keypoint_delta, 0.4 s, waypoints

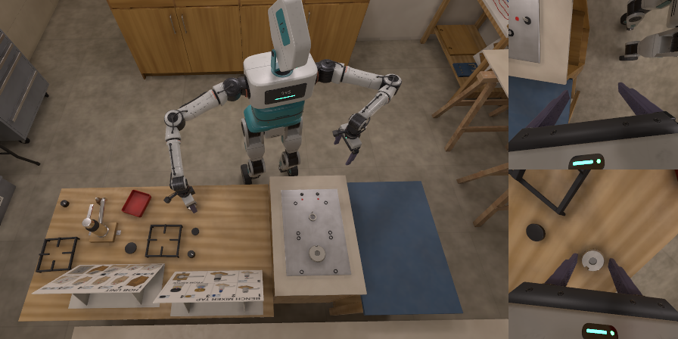R -357 1432 555, 0 100 0, -52 0 86, 76. L 436 1281 778, 0 100 0, -33 0 95, 120. Base. Camera 2258, -1 88 47, 100 2 0

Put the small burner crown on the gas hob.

R500510500501501499501501499 L500500500
